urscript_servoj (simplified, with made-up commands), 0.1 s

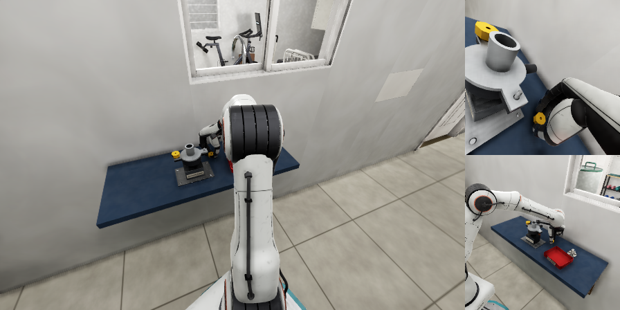R joints 35 22 95 27 50 -86, 641 -270 25, 0 -1 -100, 98 22 0, 25, tips 21 42 177, 34 89 178, 9 89 178, -15 61 79, -31 60 72. Torso joints 336. Base. Camera 8 102 613, 60 -48 -64, -63 -78 0
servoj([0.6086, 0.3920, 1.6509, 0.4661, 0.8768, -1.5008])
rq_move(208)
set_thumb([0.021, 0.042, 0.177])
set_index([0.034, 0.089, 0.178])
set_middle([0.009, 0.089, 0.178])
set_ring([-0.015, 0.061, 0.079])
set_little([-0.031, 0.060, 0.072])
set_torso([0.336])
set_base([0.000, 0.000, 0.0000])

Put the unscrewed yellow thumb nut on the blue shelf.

rq_move(203)
set_index([0.034, 0.091, 0.178])
set_middle([0.009, 0.091, 0.178])
set_ring([-0.015, 0.062, 0.079])
set_little([-0.031, 0.059, 0.073])
